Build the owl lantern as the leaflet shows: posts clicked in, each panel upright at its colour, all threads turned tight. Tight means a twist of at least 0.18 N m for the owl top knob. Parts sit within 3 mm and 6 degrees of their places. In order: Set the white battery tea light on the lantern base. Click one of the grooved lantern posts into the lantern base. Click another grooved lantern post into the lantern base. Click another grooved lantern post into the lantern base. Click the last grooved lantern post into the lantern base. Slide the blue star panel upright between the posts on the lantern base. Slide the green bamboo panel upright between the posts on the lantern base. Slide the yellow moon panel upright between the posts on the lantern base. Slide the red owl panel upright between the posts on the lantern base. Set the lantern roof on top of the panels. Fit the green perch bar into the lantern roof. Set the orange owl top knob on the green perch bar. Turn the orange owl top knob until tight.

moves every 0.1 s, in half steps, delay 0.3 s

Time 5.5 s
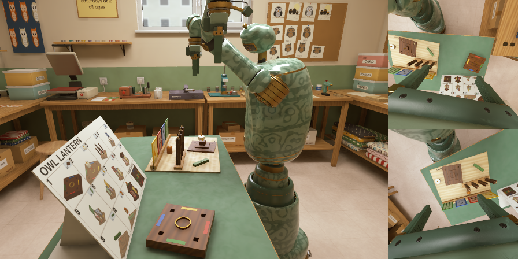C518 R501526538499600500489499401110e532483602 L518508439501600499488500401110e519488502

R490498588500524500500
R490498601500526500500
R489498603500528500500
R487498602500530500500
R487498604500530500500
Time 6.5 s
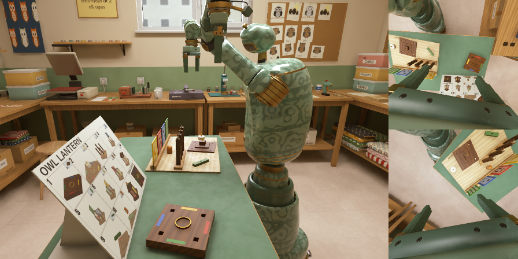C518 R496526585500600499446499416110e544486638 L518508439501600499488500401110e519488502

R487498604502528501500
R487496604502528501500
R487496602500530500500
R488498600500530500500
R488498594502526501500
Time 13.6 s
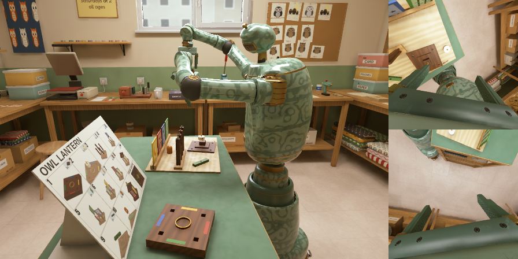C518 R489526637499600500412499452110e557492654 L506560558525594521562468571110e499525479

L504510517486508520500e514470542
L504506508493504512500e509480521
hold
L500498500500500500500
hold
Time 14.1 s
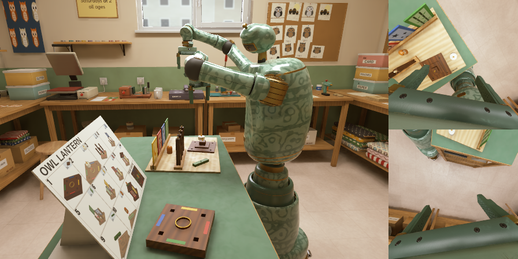C518 R490526637499600500412499452110e557492654 L509565566501600500575499567110e503514493

hold
L503512499
L503528499
L501548498
L500564500500500500460
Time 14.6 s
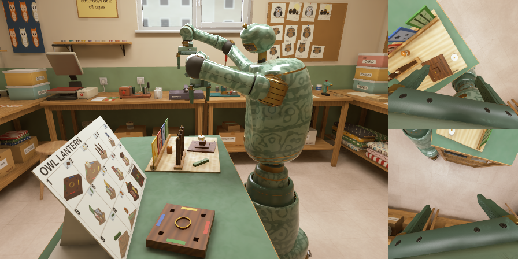C518 R489526637499600500412499452110e557492654 L509565566500600500575500566110e503514494

L500572500500500500460
L500572500500500500461
L500572500
L501572498e495552502
L501570498
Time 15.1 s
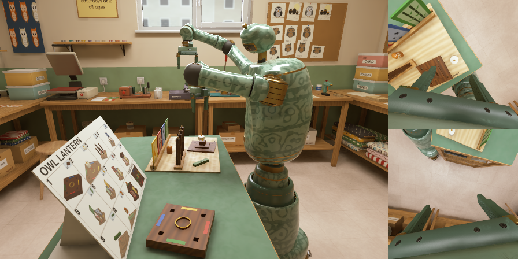C518 R489526637499600500412499452110e557492654 L509581566500600500575500566067e500525494

L500568500
L502552501
L503534499
L501516498
hold
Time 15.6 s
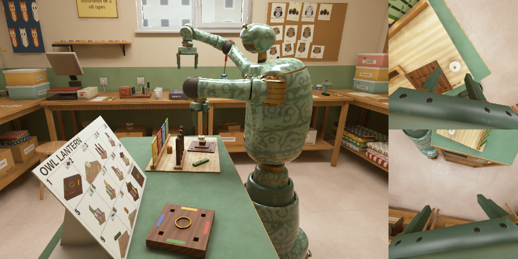C518 R489526637499600500412499452110e557492654 L509602566500600500575500567056e500537495

L500498500
hold
L502500501
L509508499
L516522497501500498500
L516538497
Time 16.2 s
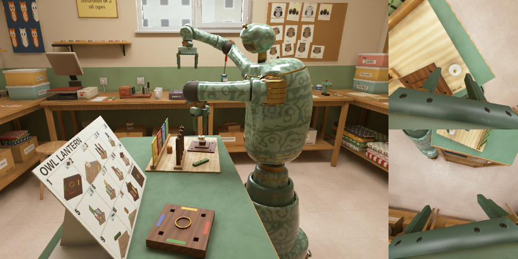C518 R489526637499600500412499452110e557492654 L509604566500600500575500567056e500538495

L509548499
L503544499
L500532500
L500516500
L502504501
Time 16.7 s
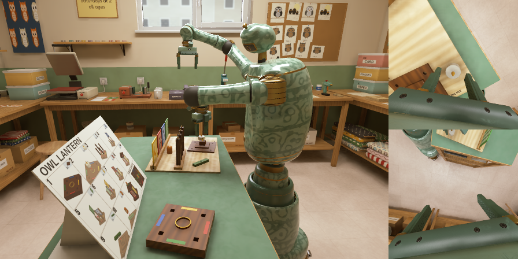C518 R489526637499600500412499452110e557492654 L512614566501600500574499567056e500545495

hold
hold
L501498498500500500477
hold
hold
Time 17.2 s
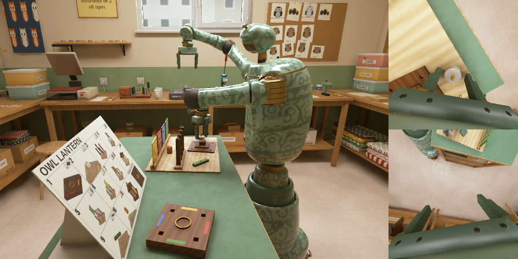C518 R489526637499600500412499452110e557492654 L512616566501600500574499567056e500546495

hold
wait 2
L500482500
L500460496
L498434476500498500500
L497420450500496500500
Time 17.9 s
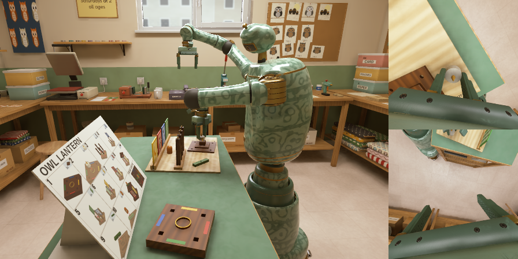C518 R489526637499600500412499452110e557492654 L512615566501600500574499567036e500545495

R501498498 L493438416500492500500
L490468390498488499500
L487488375498488499500
L488494372498488499500e517500370
L488498372498488499500e529502372
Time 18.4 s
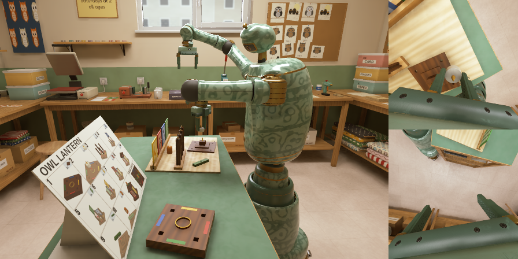C518 R489526637499600499412499452110e557492654 L510600549501600500571499571036e498535477

L488500372498488499500
L488500372498486499500
L488498372498486499500
L487498371498488499500
L489498370498488499500
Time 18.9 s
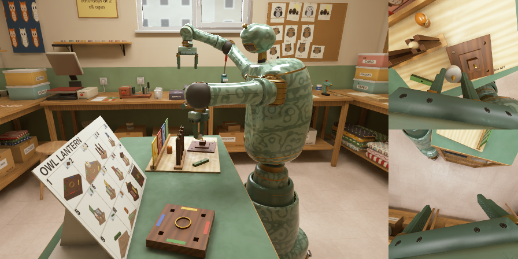C518 R489526637499600499412499452110e557492654 L506599514500600501562499579036e508534442

L489498370498488499500
L488498372498488499500
L488500372498488499500
L488500372498488499500
L489498370498486499500
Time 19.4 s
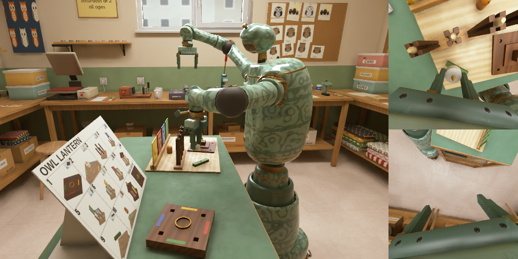C518 R489526636499600499412499452110e557492654 L502598479500600501553499585036e533534414

L489498370498486499500
L487500371498488499500
L487500371498488499500
L489500370497488501500
L489498370497488501500
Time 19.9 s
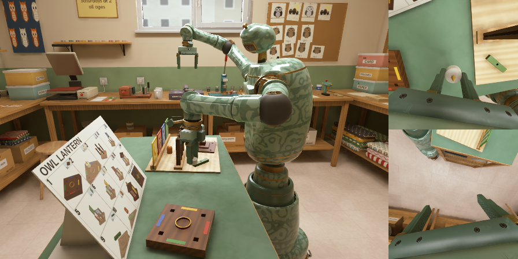C518 R489526636499600499412499452110e557492654 L498598445501600501542499591036e557536403

L489498370498486499500
L489498370498486499500
L488500372498488499500
L488502378497488501500
L492514397497490501500
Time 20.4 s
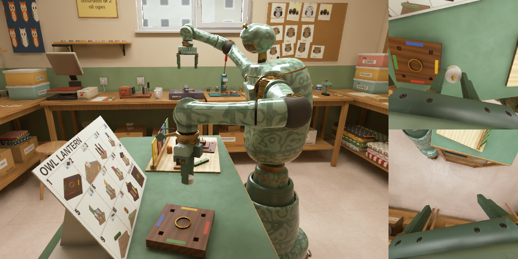C518 R489526636499600500412499452110e557492654 L494597410500600501531499595036e566537401

L494528419497492501500
L497538450
L500538478
L500522494
L501506498
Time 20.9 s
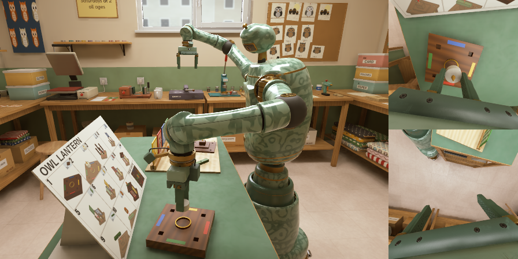C518 R489526636499600500412499452110e557492654 L491602386500600501523499597036e562537402

hold
hold
L501506503
L502514505501500498500
L502518505
L502518505
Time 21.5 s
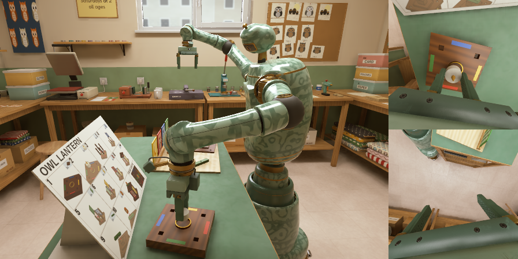C518 R489526636499600500412499452110e557492654 L491606385499600500523500597036e561537402

L500516504
L501514503
L500512500
L500510500
hold
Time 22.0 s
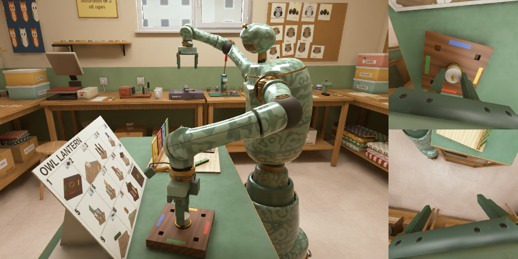C518 R489526636499600500412499452110e557492654 L491611387500600500523500597036e560538402

hold
L502500501500500500520
hold
L501500498
hold
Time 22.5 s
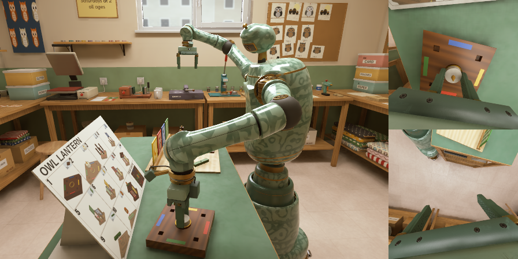C518 R489526636499600500412499452110e557492654 L491612387500600500523500597037e560538402

L500496500
L502482501
L501464503500498500500
L499436519502490501500
L498418540502478501500
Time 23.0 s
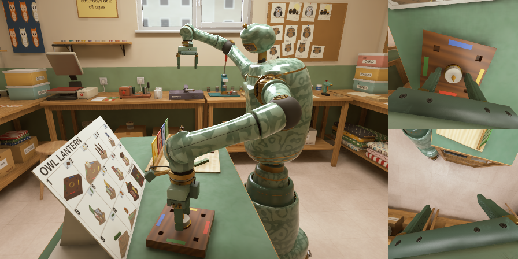C518 R489526636499600500412499452110e557492654 L492611386500600500523500597056e560538402

L496430573500462500500
L492452602500446500500
L489466615500438500500
L491472621503436499478
L491472621503434499500
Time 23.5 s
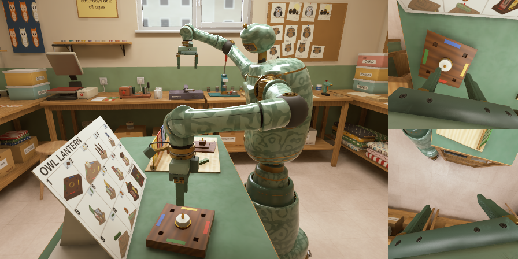C518 R490526636499600500412499452110e557492654 L491595398500600500501500600056e563536402

L491470621503434499500
L490472622503434499500
L490472622502434501500e440492518
L490472622502436501500e433486524
L492470623503436499500
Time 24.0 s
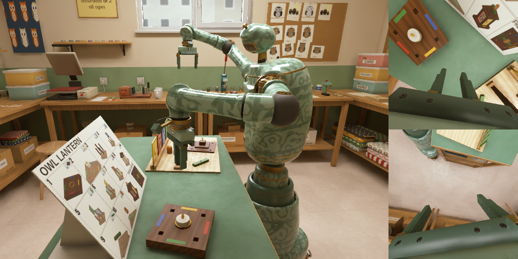C518 R489526636499600500412499452110e557492654 L488587431500600500443500582034e554536404

L492472623503434499500
L492474619503436499500
L493476604502446501500
L494484583502456501500
L497504552503472499500
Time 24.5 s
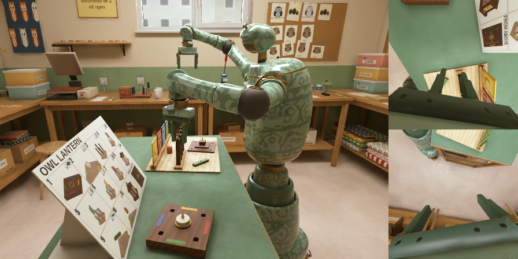C518 R489526636499600500412499452110e557492654 L486578467501600500404500528034e534533413

L499520525503486499500
L499516508
hold
hold
hold
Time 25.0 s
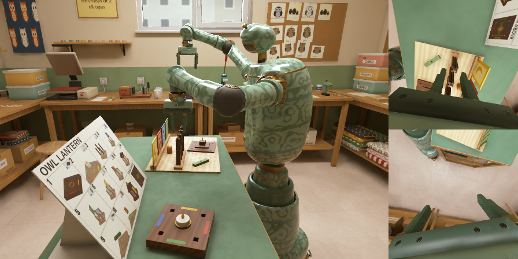C518 R489526636499600500412499452110e557492654 L485580480501600501400501505034e525534420

L497510501
L496524500498502499500
L496536500
L497546501
L500550500
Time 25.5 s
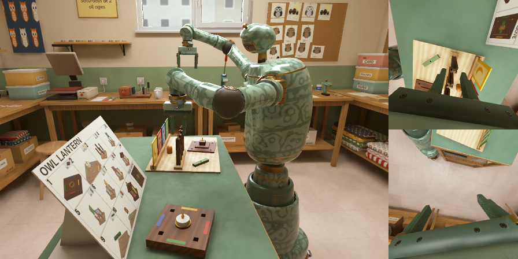C518 R489526636499600500412499452110e557492654 L484582480501600501400501506034e525535420

L501548498
L501540498
L500530500
L502516501
hold
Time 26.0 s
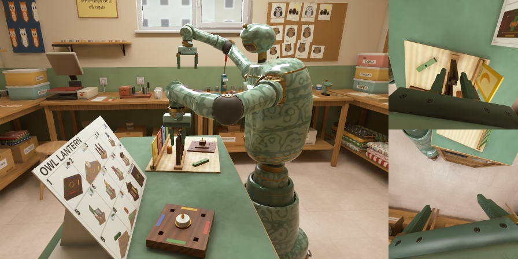C518 R489526636499600500412499452110e557492654 L484595480501600500400501506034e525541420

hold
L500498500500500500466
hold
hold
hold
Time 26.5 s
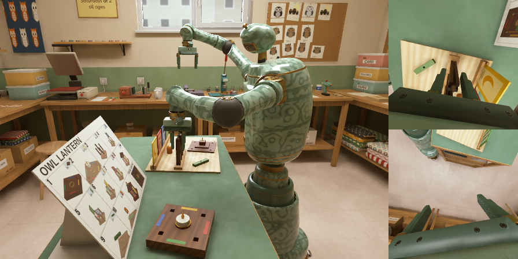C518 R489526636499600500412499452110e557492654 L484597480501600501400501506017e525542420

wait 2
L501482498
L501464498
L503446497
L504436491
L506450466
L512474438501502498500
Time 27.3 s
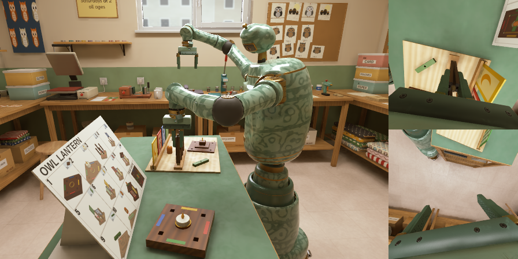C518 R489526636499600500412499452110e557492654 L484590480501600500400501506017e525539420

L517490410500504500500
L520496390500506500500
L521500382498506499500
L521500382498506499500
L521500382498506499500
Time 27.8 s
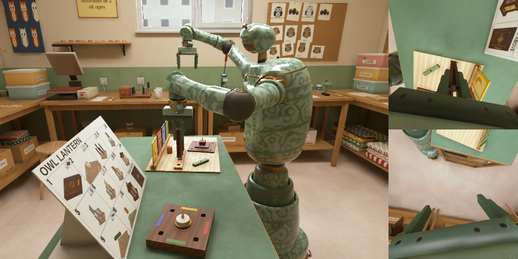C518 R489526636499600500412499452110e557492654 L487583460501600501400501509017e539536410

L522500380498506499500
L522500380498506499500
L520498379499504502500
L520498379499504502500
L522500380498506499500
